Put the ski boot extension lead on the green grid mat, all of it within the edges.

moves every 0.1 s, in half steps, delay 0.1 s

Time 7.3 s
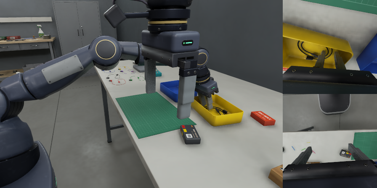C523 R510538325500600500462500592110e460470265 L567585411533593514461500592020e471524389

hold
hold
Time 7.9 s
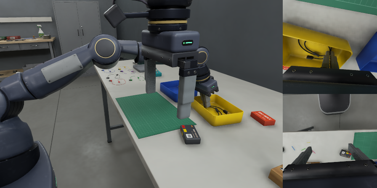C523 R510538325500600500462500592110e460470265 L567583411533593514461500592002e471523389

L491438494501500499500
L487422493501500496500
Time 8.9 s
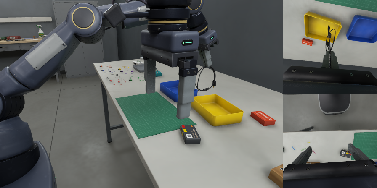C523 R510538325500600500462500592110e460470265 L561538408543589518461500592002e461502384

L497494500
hold
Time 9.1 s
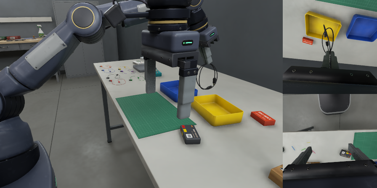C523 R510538325500600500462500592110e460470265 L561537408543588519461500592002e460502384

hold
hold
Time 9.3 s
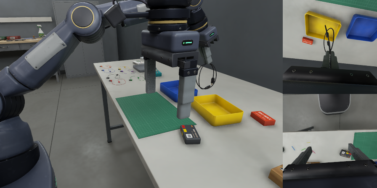C523 R510538325500600500462500592110e460470265 L561537408543588519461500592002e460502384

hold
hold
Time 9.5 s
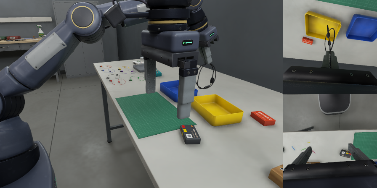C523 R510538325500600500462500592110e460470265 L561537408543588519461500592002e460502384

hold
hold
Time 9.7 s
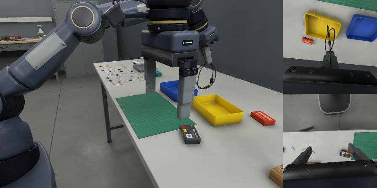C523 R510538325500600500462500592110e460470265 L561537408543588519461500592002e460502384

hold
L497498497
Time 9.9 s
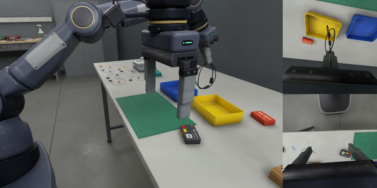C523 R510538325500600500462500592110e460470265 L561538408543588519461500592002e460502384

hold
L487500496
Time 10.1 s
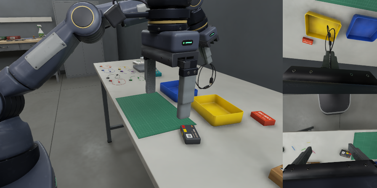C523 R510538325500600500462500592110e460470265 L561538408543588519461500592002e460501384

L473504493499500501500e473476516
L447508485497500506500e454458522
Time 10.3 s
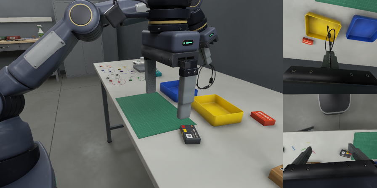C523 R510538325500600500462500592110e460470265 L560538408543588519461500592002e459500385

L423512476496500510500
L408514472495500511500
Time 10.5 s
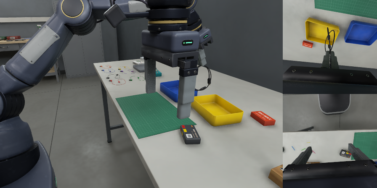C523 R510538325500600500462500592110e460470265 L551540405540590517461499592002e449492388

L402518472493500513500
L401520470493500513500
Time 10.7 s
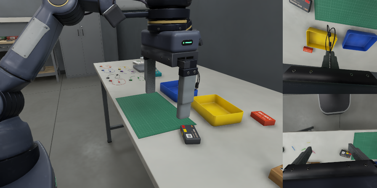C523 R510538325500600500462500592110e460470265 L540542402536592515461500592002e441486389

L402518472495500511500
L401524479495500514500
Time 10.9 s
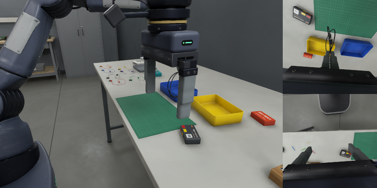C523 R510538325500600500462500592110e460470265 L530544399532594514461500592002e433481390

L408532491493500516500
L420544514493500516500
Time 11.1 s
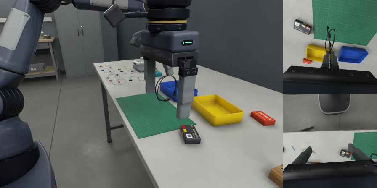C523 R510538325500600500462500592110e460470265 L520548398527596511461500592002e426478391

L441552538496500513500
L457560553495500511500
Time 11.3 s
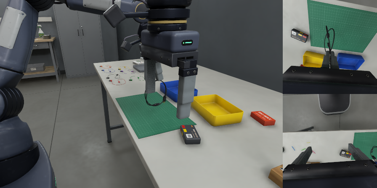C523 R510538325500600500462500592110e460470265 L513553402522597510461500592002e424478393

L468560561496500510500
L474562558496500510500
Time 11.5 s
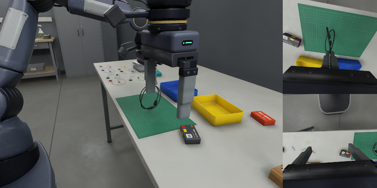C523 R510538325500600500462500592110e460470265 L510560408519598508461500592002e424480395

L477564553496500510500
L479566544495500511500
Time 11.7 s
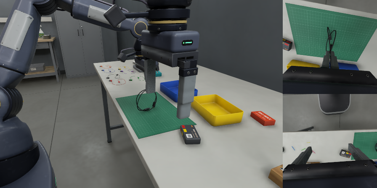C523 R510538325500600500462500592110e460470265 L508566413516599506461500592002e425481397

L482568538496500513500
L485562530497500511500
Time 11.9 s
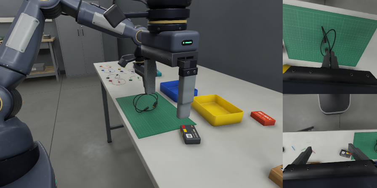C523 R510538325500600500462500592110e460470265 L506573418511599504461500592002e427483400

L489546520497498506500
L493534510
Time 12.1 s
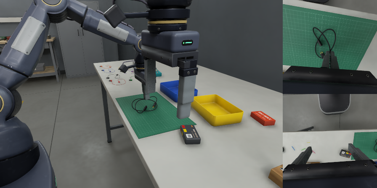C523 R510538325500600500462500592110e460470265 L504581421507600503460500592002e431487403

L496528504
L497518503
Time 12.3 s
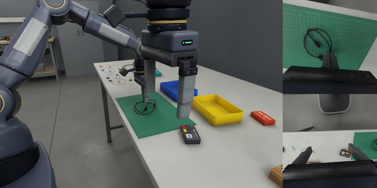C523 R510538325500600500462500592110e460470265 L504584422507600503460500592002e432489404

hold
hold
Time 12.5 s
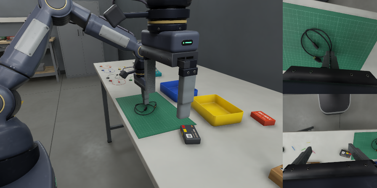C523 R510538325500600500462500592110e460470265 L504585422507600503460500592002e433489404

hold
hold
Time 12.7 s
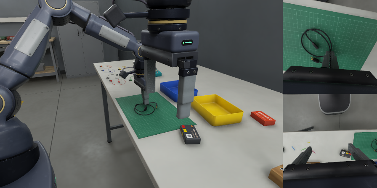C523 R510538325500600500462500592110e460470265 L504585422507600503460500592002e433489404

L500498497
hold
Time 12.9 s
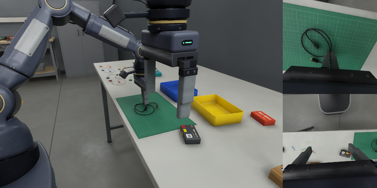C523 R510538325500600500462500592110e460470265 L504585422507600503460500592002e433489404

L500498497
hold
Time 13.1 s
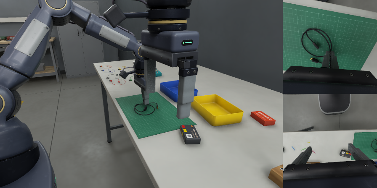C523 R510538325500600500462500592110e460470265 L504585422507600503460500592002e433489404

hold
L499498499501500501525
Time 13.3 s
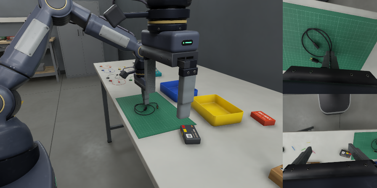C523 R510538325500600500462500592110e460470265 L504585422507600503460500592002e433489404

hold
hold
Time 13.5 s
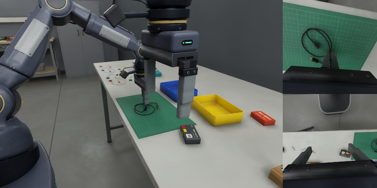C523 R510538325500600500462500592110e460470265 L504585422506600503460500592009e433489404

hold
hold
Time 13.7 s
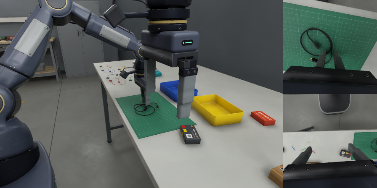C523 R510538325500600500462500592110e460470265 L504585422506600503460500592027e433489404

hold
hold
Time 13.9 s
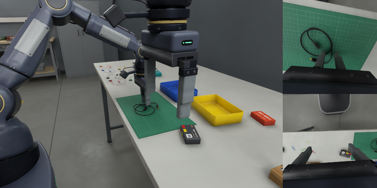C523 R510538325500600500462500592110e460470265 L504585422506600503460500592027e433489404

L499490499
L499478499
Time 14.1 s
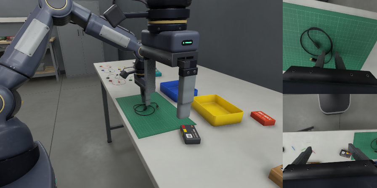C523 R510538325500600500462500592110e460470265 L504585422506600503460499592027e433489404

L497458497
L496438496
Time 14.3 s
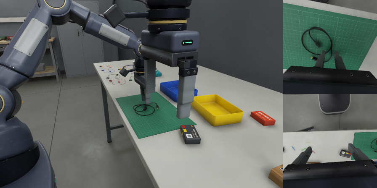C523 R510538325500600500462500592110e460470265 L504580422506600503460499592027e431487403

L487428490
L476424485
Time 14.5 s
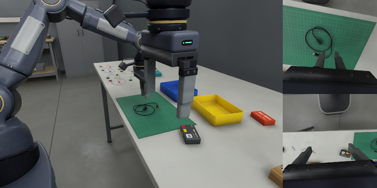C523 R510538325500600500462500592110e460470265 L503574422507600503460500592027e430486402

L466428481
L461432477
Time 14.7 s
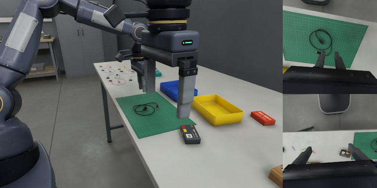C523 R510538325500600500462500592110e460470265 L499565419507600503460500592027e423481399

L467446479
L477464486
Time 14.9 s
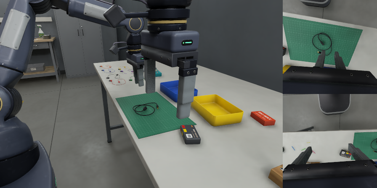C523 R509537325500600500462500592110e460470265 L496558417507600504460499592027e418479397

L487482493
hold
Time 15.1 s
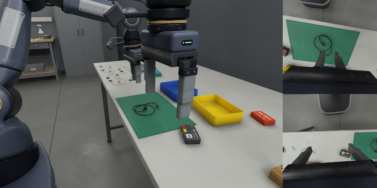C523 R510538325500600500462500592110e460470265 L494556417507600504460499592027e417478397

L499498499
hold
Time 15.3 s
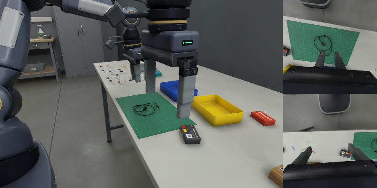C523 R510538325500600500462500592110e460470265 L494556416506600503460499592027e417478397

hold
hold
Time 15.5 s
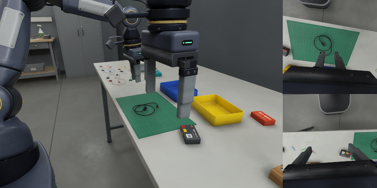C523 R510538325500600500462500592110e460470265 L494556416506600503460499592027e417478397

hold
hold
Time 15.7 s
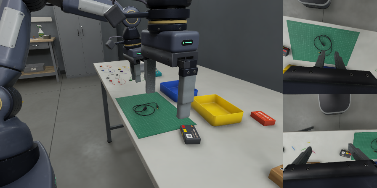C523 R510538325500600500462500592110e460470265 L494556417506600503460499592027e417478397

hold
hold
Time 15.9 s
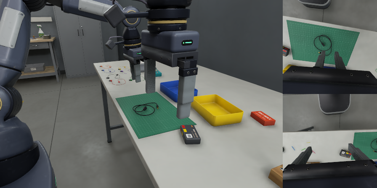C523 R510538325500600500462500592110e460470265 L494556417506600503460499592027e417478397

hold
hold
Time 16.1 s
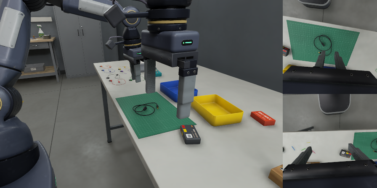C523 R510538325500600500462500592110e460470265 L494556417506600503460499592027e417478397

hold
hold
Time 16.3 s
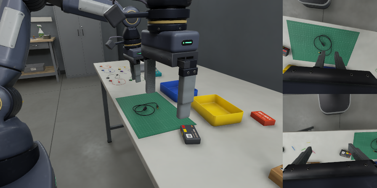C523 R510538325500600500462500592110e460470265 L494556417506600503460499592027e417478397

done
